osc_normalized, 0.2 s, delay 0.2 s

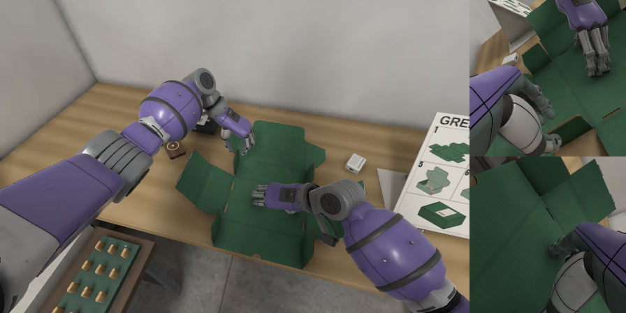R 460 -23 14, 38 2 -92, 0 100 2, 96, tips 15 -12 123, 21 106 124, 4 106 125, -12 106 122. L 580 121 82, 0 0 -100, 0 100 0, 21, tips 15 -29 124, 21 -65 125, 4 -65 126, -12 -66 121. Base. Camera 142 18 573, 63 16 -76, 24 -97 0

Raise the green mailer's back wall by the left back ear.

[0.000, 0.000, 0.000, 0.000, 0.000, 0.000, -0.83, 0.006, -0.001, 0.001, 0.001, -0.009, 0.001, 0.000, 0.000, 0.000, 0.000, 0.000, 0.000, -0.004, -0.006, -0.045, 0.000, 0.000, 0.000, 0.54, 0.000, 0.000, 0.000, 0.000, 0.000, 0.000, 0.000, 0.000, 0.000, 0.000, 0.000, 0.000, 0.000, 0.000, 0.000]
